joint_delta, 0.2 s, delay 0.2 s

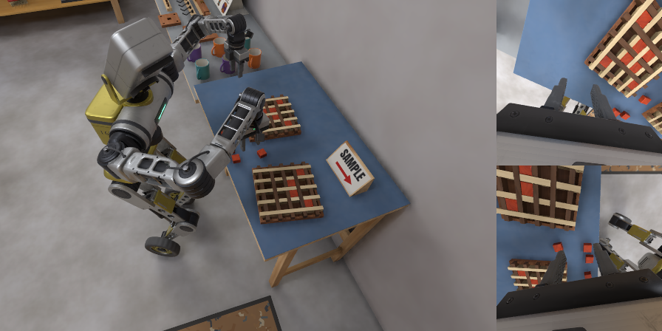R joints 109 18 -87 88 -72 99 -58, 433 -35 192, 0 0 -100, -78 -63 0, 50. L joints 96 81 -66 120 -73 115 90, 313 351 192, 0 0 -100, 72 -69 0, 44. Torso joints 343. Base. Camera 499 -660 983, -6 56 -83, 99 16 3

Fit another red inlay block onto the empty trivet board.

R480473488481481480502500 B500500500
